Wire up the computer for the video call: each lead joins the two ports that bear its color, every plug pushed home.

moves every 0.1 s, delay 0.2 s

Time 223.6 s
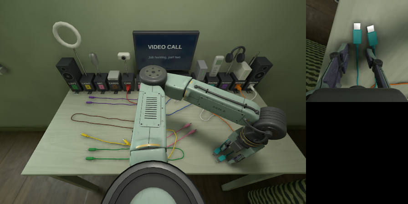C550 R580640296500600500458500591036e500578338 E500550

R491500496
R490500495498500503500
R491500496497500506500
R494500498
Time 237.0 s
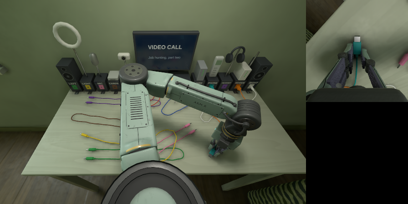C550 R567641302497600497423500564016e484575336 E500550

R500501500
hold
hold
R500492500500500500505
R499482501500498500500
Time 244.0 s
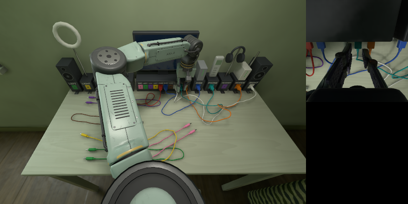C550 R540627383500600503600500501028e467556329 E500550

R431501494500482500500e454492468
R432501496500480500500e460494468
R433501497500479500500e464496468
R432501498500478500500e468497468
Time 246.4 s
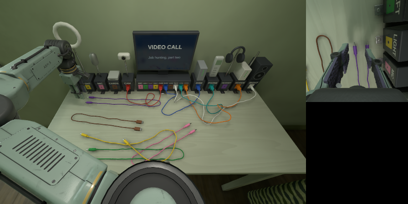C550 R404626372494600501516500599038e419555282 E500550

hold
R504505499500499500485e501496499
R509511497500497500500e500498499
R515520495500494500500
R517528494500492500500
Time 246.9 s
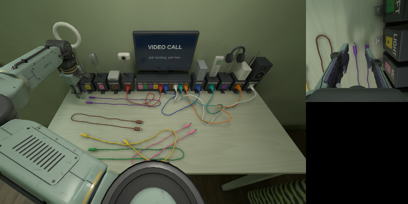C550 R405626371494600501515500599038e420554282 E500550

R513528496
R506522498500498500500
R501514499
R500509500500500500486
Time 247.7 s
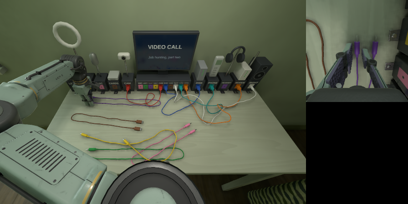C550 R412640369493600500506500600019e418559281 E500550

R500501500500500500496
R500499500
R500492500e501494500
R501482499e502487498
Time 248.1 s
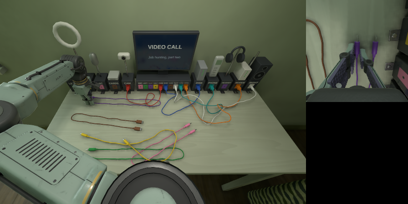C550 R412640369494600500506500600011e418559281 E500550

R504465493500502500500e502478491
R509454485500505500500e501472481
R518453471500507500500e495479467
R527460459499509499500e490492457
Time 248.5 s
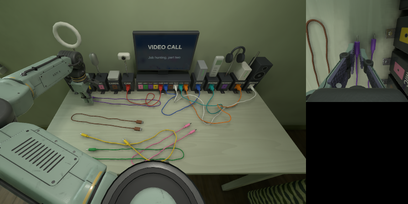C550 R412633368493600501507500600011e419554279 E500550

R535468454499510499500e490498455
R541473456499510499500e492503461
R550478463499511500500e495504474
R557482473499512499500e499499489
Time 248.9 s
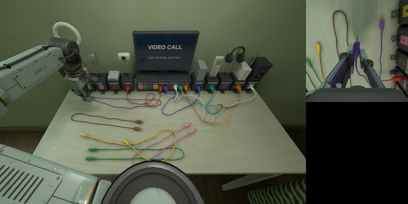C550 R423616353493600502520499598011e416548263 E500550

R563487482499513499500e503493503
R565490489499514499500e505491514
R568492492499515499500e505497525
R567491493499515499500e503508533
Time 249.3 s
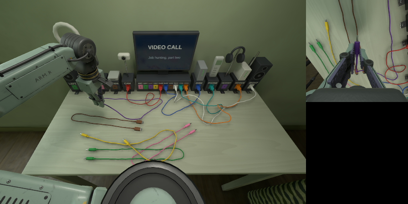C550 R446608341493600503536500593011e415547256 E500550

R567491493499515499500
R568492493500515499500
R568493495500515499500
R567495497500516499500
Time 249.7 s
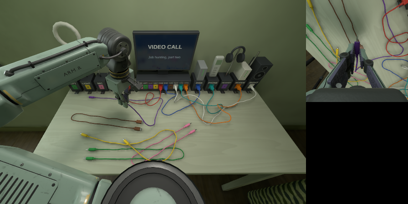C550 R474604337494600503555500583011e417547268 E500550

R568497501500516499500e527504558
R568500504500516499500e534506561
R567504509500516499500e541502558
R565506511500515500500e546498552
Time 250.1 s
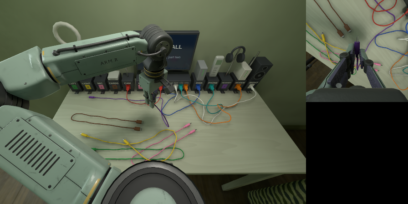C550 R502601336495600505573500569011e427545289 E500550

R566507512500515499500e551500548
R566507513500515499500e552500542
R566507514501515499500e556502538
R565507514501514499500e557504533
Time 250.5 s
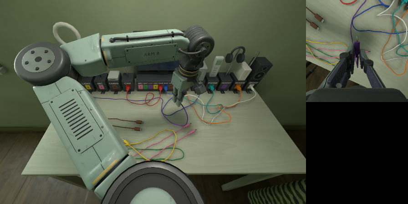C550 R531604340496600505586501550011e446546313 E500550

R564508515501514499500e558507528
R564510519501514499500e560511525
R561513524500512499500e559513520
R559515529500512499500e558515515
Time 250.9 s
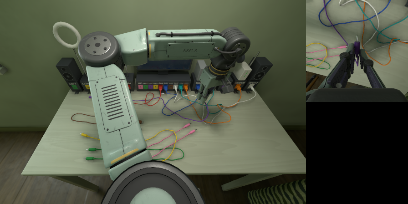C550 R559607346497600505595501531011e471547327 E500550

R554518534501511499500e556518511
R552521538502510499500e556520507
R551523541502509499500e557521503
R547524541501508499500e557522498
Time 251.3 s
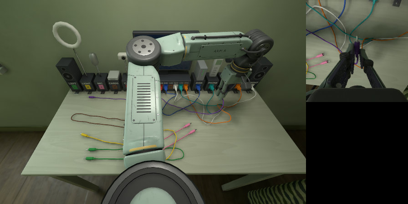C550 R584613357498600505599501513011e497553334 E500550

R539528538501506499500e553523495
R529532533e543523493
R515529523502501499500
R504521513
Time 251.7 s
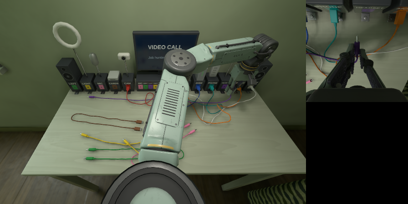C550 R604623373499600504600501502011e522563334 E500550

R498511507
hold
hold
hold
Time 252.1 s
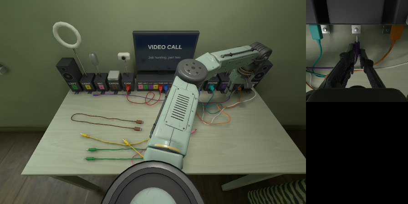C550 R608632379500600506600500500011e529569332 E500550

hold
R500499501500500500490
R500499502
R500498503500499501500
R500499504
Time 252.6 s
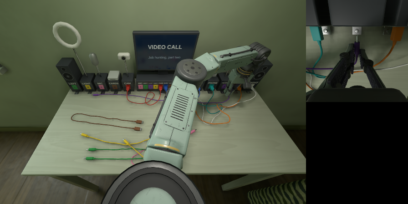C550 R608632379500600506600500501011e528569333 E500550

R500499505
R500500504
R500500504
R500500504
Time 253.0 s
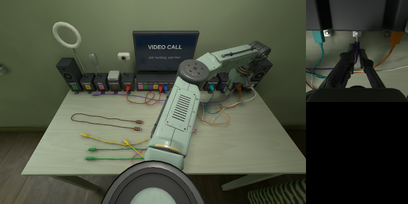C550 R608632381499600506600501501010e530569332 E500550

R500500504
R500500505
R500500506
R500500506501500500500
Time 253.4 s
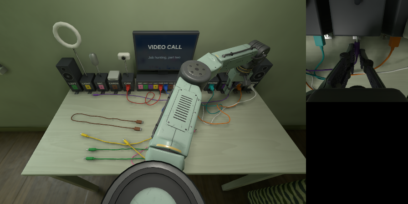C550 R608632383499600506600501501010e532570331 E500550

R500501505
R500500506
R500500507501500499500
R500500508502500499500
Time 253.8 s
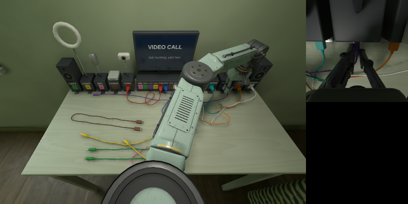C550 R608632385499600506600501501010e533570331 E500550

R500500509
R500500510502500500500
R500500512
R500500512
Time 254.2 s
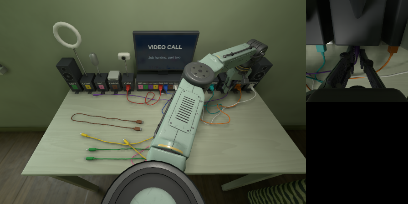C550 R608632387499600506600501502010e535571331 E500550

R500500512
hold
R500501501501500500500
R500501500502500499500
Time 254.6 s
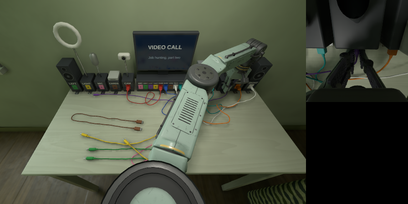C550 R608632388498600505600502502010e538571330 E500550

hold
hold
R500500502
hold
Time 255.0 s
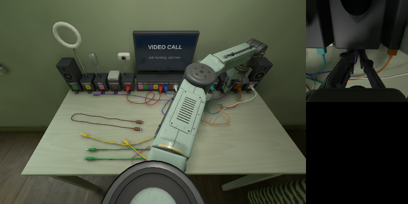C550 R608632387499600507600501502010e535571330 E500550

R500500501502500500510
R500500501502500499506
R500497500
R500489497
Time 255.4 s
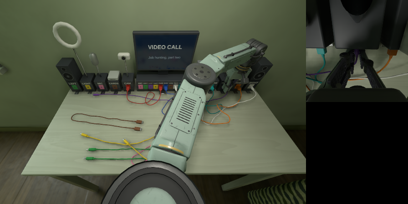C550 R608632387499600507600501502012e535571330 E500550

R497482490500500500522
R488479478500498500500
R473482474500495500500e452482512
R452490482500491500500e438485512
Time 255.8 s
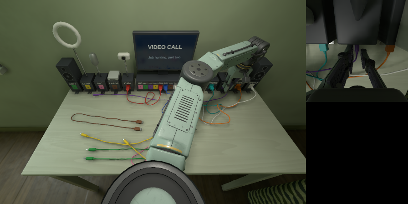C550 R607628386500600508600500502017e532569331 E500550

R436497493499489500500e431491509
R429501499498487500500e430494504
R430501500498486500500e434494498
R432501500499485500500e438494493
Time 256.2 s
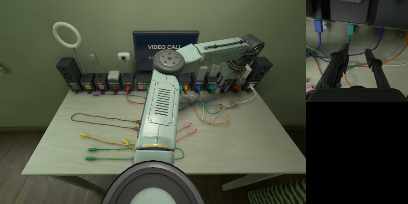C550 R590623378499600509599500513038e507563336 E500550

R430501500499483500500e439496489
R431500500498483500500e442496485
R430501500498482500500e443497481
R431501501499482500500e448498479
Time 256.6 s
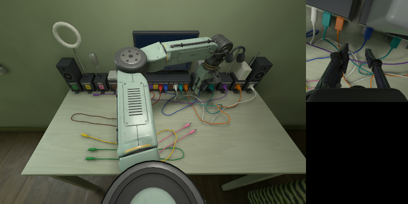C550 R561623378498600508594499534039e480560334 E500550

R430501501499481500500e451497476
R431501501499481500500e455497474
R431501500499481500500e456499471
R432501500500481500500e460499470
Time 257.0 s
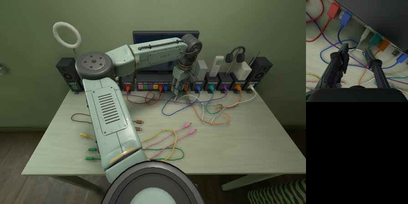C550 R531624378497600507582499557039e457559325 E500550

R433501500500481500500e465499470
R431501500499480500500e468500470
R433500500499481500500e472501471
R432500500500482500500e475500471
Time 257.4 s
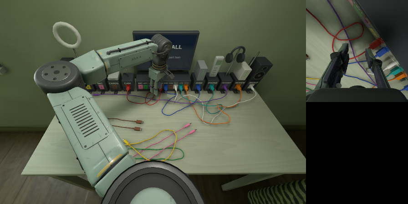C550 R502624378496600506562498578039e439559312 E500550

R433501500500483500500e478500472
R432501500500483500500e481501474
R432501500499483500500e484502476
R432501500499484500500e487504480
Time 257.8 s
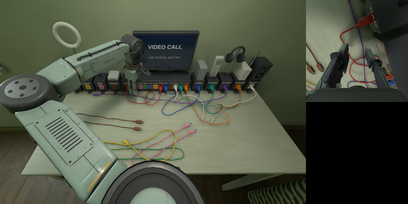C550 R473624378496600504539498592039e428559299 E500550

R432501500500485500500e489503482
R433501500500487500500e492503487
R433500500500488501500e494504490
R438501501500490501500e496505493
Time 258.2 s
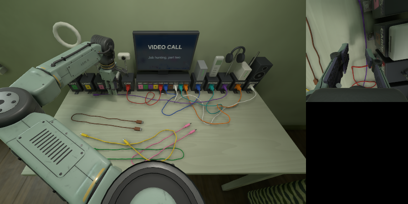C550 R444625378496600502516499599039e422560290 E500550

R446501500501492501500e497505497
R464501500501496500500e499502499
R479500500500498501500e500502500
R492499501e501499501
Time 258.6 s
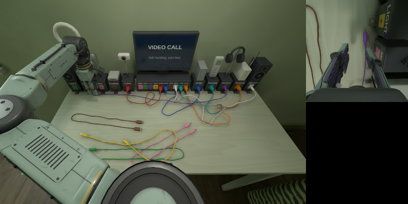C550 R417625378496600501501499600038e420563287 E500550

R499500501
hold
hold
R503502503503500499480
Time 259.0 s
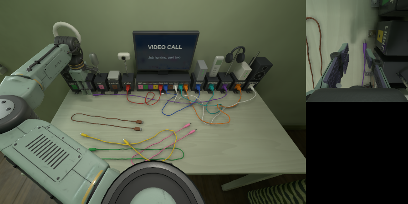C550 R412625378495600501499499600039e420563287 E500550

R507505506506499498500
R510510508508499498500
R510514509509499498500
R509518508508499498500
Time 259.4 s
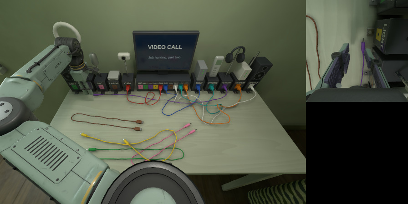C550 R413626380497600506498494600032e419564286 E500550

R507518507506499498500
R504518505
R502517503
R500514502
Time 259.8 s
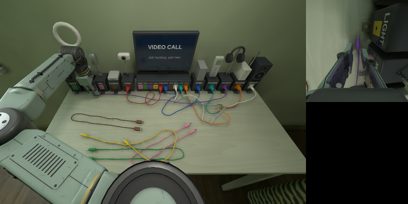C550 R417633383499599516496484599019e417569282 E500550

R499509502
R500505501
R500503500
R500502498499500500500
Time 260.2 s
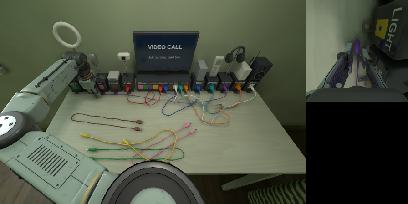C550 R417639384499599517496483598018e417573283 E500550

R500501496496500500500
R501501493493500500500
R501501491492500500500
R500501488492500500500
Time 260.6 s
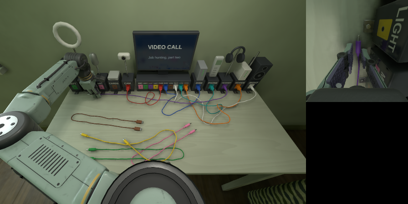C550 R417640383499599515496485599019e418573284 E500550

R500501487492500500500
R500501489494500502500
R500502492497500504481
Re501493500
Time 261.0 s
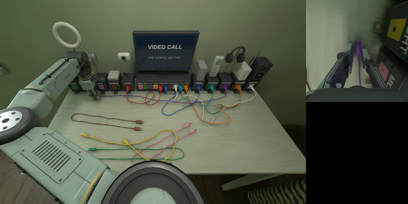C550 R417640379499600503496497600019e419572287 E500550

R500501498499500501500
hold
hold
hold
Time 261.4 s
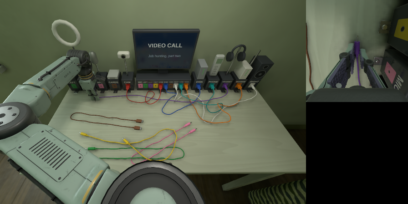C550 R417638376496600500496500600011e419568287 E500550

hold
hold
hold
hold
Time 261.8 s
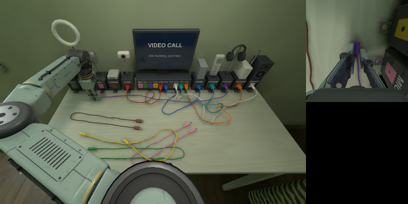C550 R417638376496600500496500600010e419568287 E500550

R500493500500500500505
R501483500
R505469496500505500500
R513460491500511500500
R526463482500518500500e496477483
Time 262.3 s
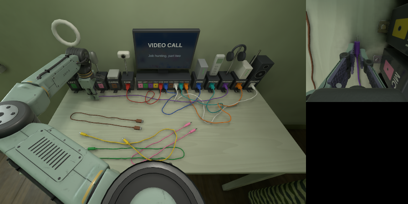C550 R418635376496600500496500600011e419566286 E500550

R539473474500524500500
R545485470499527500500
R547491471499529499500e495493481
R550494475499530499500e497494487
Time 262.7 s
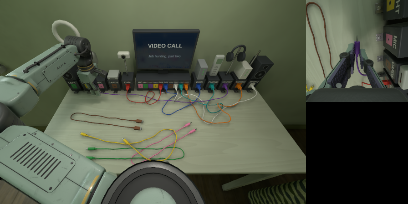C550 R428621369495600502521499598011e417558279 E500550

R551495480499531499500e499497495
R554497486499532499500e502500506
R553498493499532499500e504502514
R556500499499532500500e507503523
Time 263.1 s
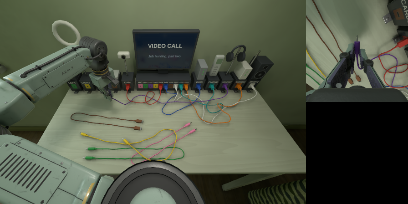C550 R449618358496600503561500580011e416556273 E500550

R557501503500531500500e511503530
R556502509500530500500e515504536
R554504516500528499500e520505541
R547506529500525499500
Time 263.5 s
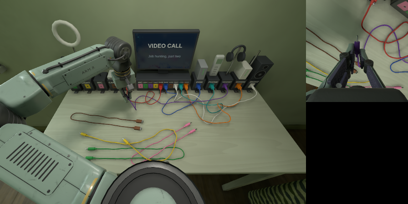C550 R472617357497600504590501544011e419556282 E500550

R539510540500522499500
R526517542500515500500
R517525538501508500500e523515531
R507524525e513512517
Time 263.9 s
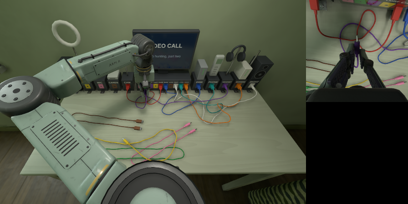C550 R492620368500600503600500508011e429560301 E500550

R501519513e505509507
R499511504
R499503501500500500500
R499500500
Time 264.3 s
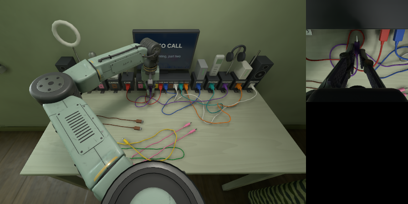C550 R497629380500600504600500500011e436565310 E500550

hold
R500500500500500500490
R500500502500499500500
R500501504500498500500
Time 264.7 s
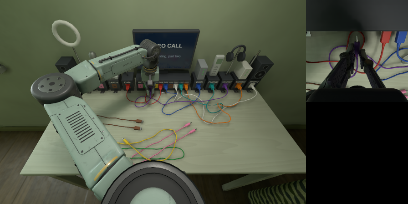C550 R497630380500600504600500500011e436566310 E500550

R499501504
R499500503
R500500503
R500500503
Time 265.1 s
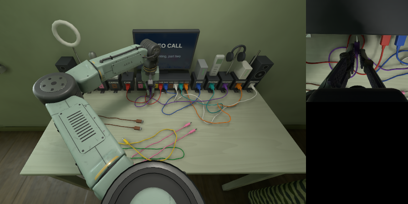C550 R497630381500600504600500502010e437566311 E500550

R500500504
R500500505501500500500
R500500506
R500500506501500500500
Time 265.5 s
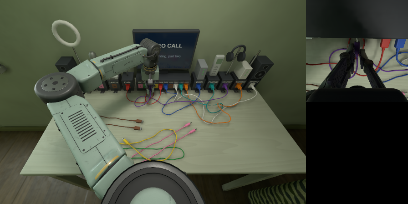C550 R496630382500600504600500502010e438566312 E500550

R500500506
R500500508
R500500508502500500500
R500500508
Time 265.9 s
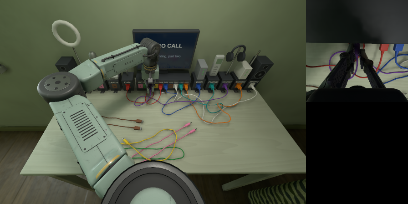C550 R497630384500600504600500502010e439567313 E500550

R500500510
R500500512
R500500513
R500500512
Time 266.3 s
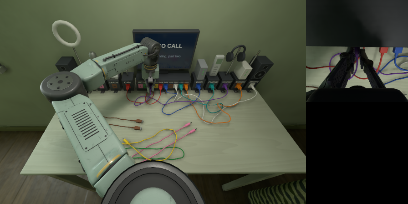C550 R497630386499600504600501502010e440567314 E500550

R500501501500500500500
hold
R500501500
hold
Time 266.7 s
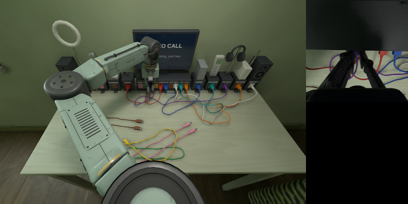C550 R497630387499600503600501502010e440567315 E500550

hold
hold
R500501500500500500510
R500500500500500500506
R500494498
